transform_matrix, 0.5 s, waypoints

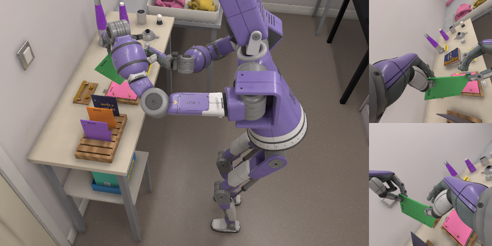R 529 -109 1102, 86 47 -20, 50 -85 14, 22, tips 15 28 124, 21 65 125, 4 66 125, -13 66 122. L 607 -65 1166, 20 1 -98, -51 85 -10, 0, tips 15 -40 123, 24 -53 125, 6 -53 125, -11 -43 56. Base. Camera 162 956 2012, 9 -64 -77, -99 -15 2
right matrix: 0.104 0.503 0.858 0.529 0.220 -0.853 0.474 -0.109 0.970 0.140 -0.200 1.102; gripper: 0.022; thumb: 0.015 0.028 0.124; index: 0.021 0.065 0.125; middle: 0.004 0.066 0.125; ring: -0.013 0.066 0.122
left matrix: -0.834 -0.514 0.199 0.607 -0.524 0.852 0.007 -0.065 -0.173 -0.099 -0.980 1.166; gripper: 0.000; thumb: 0.015 -0.040 0.123; index: 0.024 -0.053 0.125; middle: 0.006 -0.053 0.125; ring: -0.011 -0.043 0.056
base: 0.000 0.000 0.000

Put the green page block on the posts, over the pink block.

right matrix: 0.110 0.504 0.856 0.547 0.218 -0.853 0.474 -0.100 0.970 0.135 -0.204 1.101; gripper: 0.021; thumb: 0.015 0.029 0.124; index: 0.021 0.065 0.126; middle: 0.004 0.065 0.125; ring: -0.013 0.064 0.122
left matrix: -0.834 -0.515 0.198 0.607 -0.524 0.852 0.007 -0.064 -0.173 -0.098 -0.980 1.166; thumb: 0.018 -0.070 0.107; index: 0.020 -0.038 0.118; middle: 0.005 -0.036 0.115
